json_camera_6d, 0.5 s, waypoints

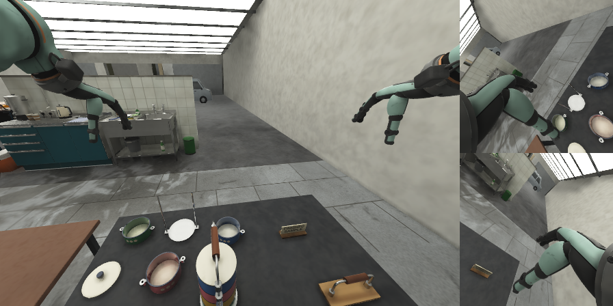R 320 -57 345, 1 79 61, 2 -61 79, 81, tips 13 -10 103, 18 89 104, 3 90 105. L -282 -52 366, 1 90 43, -10 43 -90, 81, tips 13 10 103, 20 -89 104, 5 -90 105. Base. Camera 696, -1 -90 -43
{"right": {"position": [0.320, -0.057, 0.345], "rotation": [-1.000, -0.003, 0.017, 0.015, -0.608, 0.794], "gripper": 0.081, "thumb": [0.013, -0.010, 0.103], "index": [0.018, 0.089, 0.104], "middle": [0.003, 0.090, 0.105]}, "left": {"position": [-0.282, -0.052, 0.366], "rotation": [0.994, 0.040, -0.097, -0.105, 0.425, -0.899], "gripper": 0.081, "thumb": [0.013, 0.010, 0.103], "index": [0.020, -0.089, 0.104], "middle": [0.005, -0.090, 0.105]}, "base": [0.000, 0.000, 0.000]}

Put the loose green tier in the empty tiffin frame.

{"right": {"position": [0.314, -0.058, 0.350], "rotation": [-1.000, -0.001, 0.017, 0.014, -0.610, 0.793], "gripper": 0.081, "thumb": [0.013, -0.010, 0.103], "index": [0.018, 0.089, 0.104], "middle": [0.003, 0.090, 0.105]}, "left": {"position": [-0.288, -0.051, 0.372], "rotation": [0.995, 0.036, -0.097, -0.103, 0.423, -0.900], "gripper": 0.081, "thumb": [0.013, 0.010, 0.103], "index": [0.020, -0.089, 0.104], "middle": [0.005, -0.090, 0.105]}, "base": [0.000, 0.000, 0.000]}
